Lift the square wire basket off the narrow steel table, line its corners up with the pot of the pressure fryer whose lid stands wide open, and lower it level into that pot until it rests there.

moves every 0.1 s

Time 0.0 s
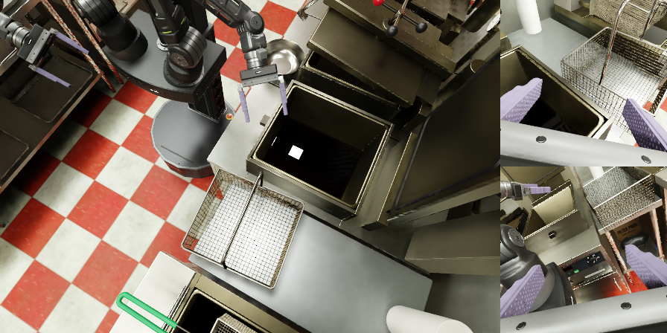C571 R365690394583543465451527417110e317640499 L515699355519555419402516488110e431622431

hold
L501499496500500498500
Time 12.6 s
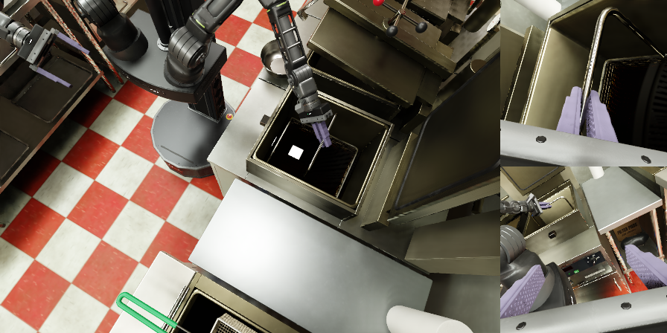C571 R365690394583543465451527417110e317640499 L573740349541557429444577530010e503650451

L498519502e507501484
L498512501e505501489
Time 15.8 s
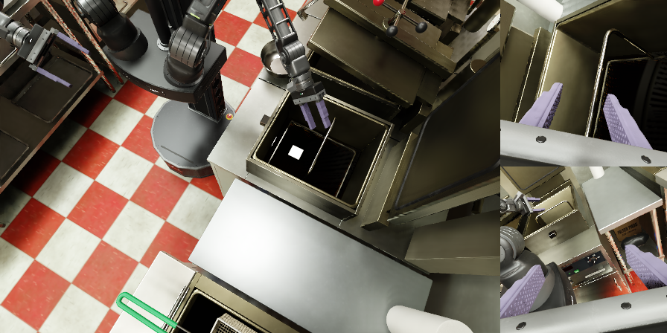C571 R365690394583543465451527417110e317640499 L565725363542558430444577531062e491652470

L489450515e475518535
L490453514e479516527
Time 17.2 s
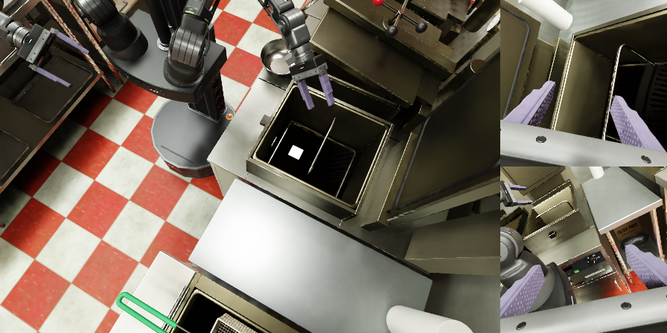C571 R365690394583543465451527417110e317640499 L561705369541558430444577531077e481659483

hold
hold
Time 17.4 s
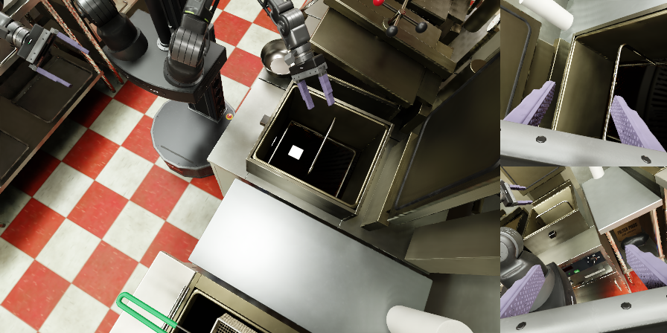C571 R365690394583543465451527417110e317640499 L561704369542558430445577531077e481659483

hold
hold
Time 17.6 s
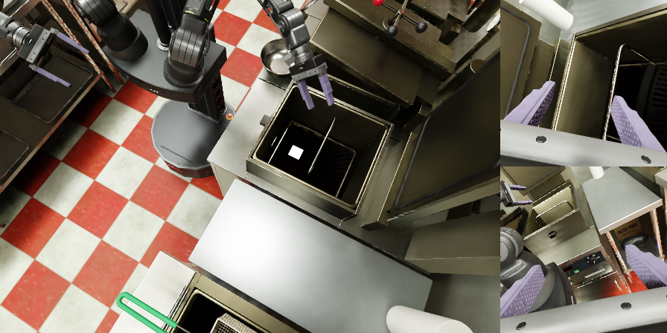C571 R365690394583543465451527417110e317640499 L561704369542558430445577531077e481659483

L500500499
hold
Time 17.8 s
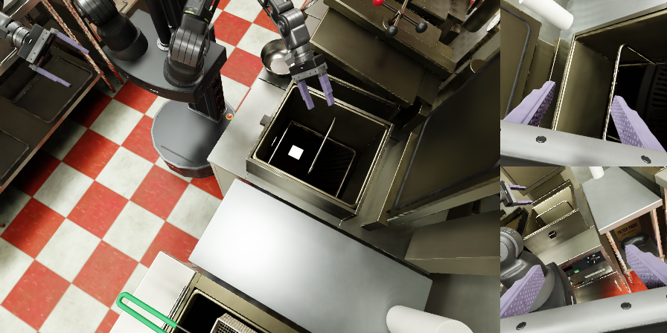C571 R365690394583543465451527417110e317640499 L561705369542558430445577531077e481659483

hold
hold
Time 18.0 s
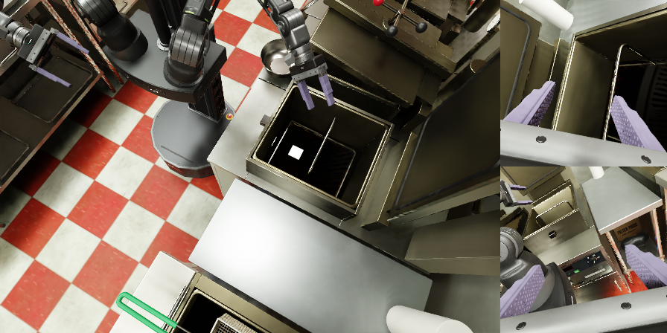C571 R365690394583543465451527417110e317640499 L561705369542558430445577531077e481659483

hold
hold
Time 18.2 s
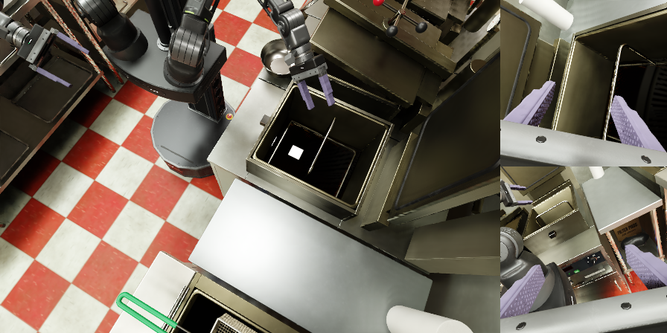C571 R365690394583543465451527417110e317640499 L561705369542558430445577531077e481659483

hold
hold
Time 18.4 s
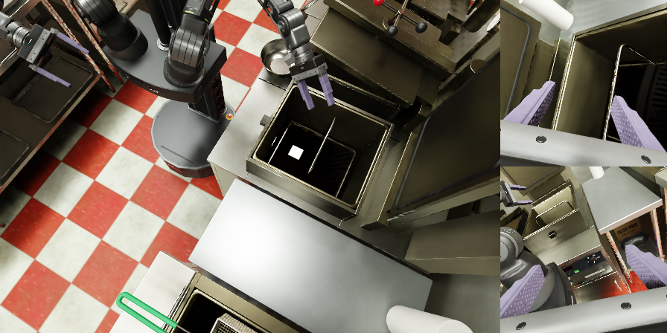C571 R365690394583543465451527417110e317640499 L561705369542558430445577531077e481659483

hold
hold
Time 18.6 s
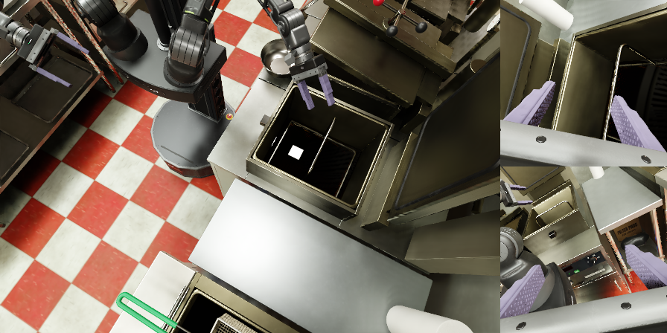C571 R365690394583543465451527417110e317640499 L561705369542558430445577531077e481659483

done
